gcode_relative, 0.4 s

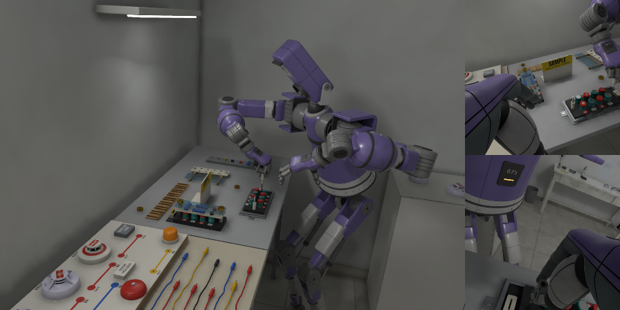R 297 -49 929, -19 -12 -97, -64 77 3, 2, tips 16 35 124, 16 57 125, 7 45 62, -11 43 55. L 361 297 1062, -27 -32 -91, -76 64 0, 96, tips 15 12 123, 21 -106 124, 4 -106 125, -13 -107 122. Base. Camera 1111 1274 1582, -42 -84 -35, -90 43 5

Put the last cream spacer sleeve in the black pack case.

T1 G91 G1 X-0.1 Y0.0 Z-4.0 A0.0 B0.0 C0.0 S0.0
